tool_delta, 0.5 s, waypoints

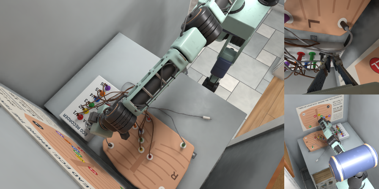R -241 755 191, -55 82 14, -26 -1 -97, 10. Base. Camera 828, -5 92 39, 100 5 0

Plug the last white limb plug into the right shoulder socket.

R500500488500500500515 B500500500
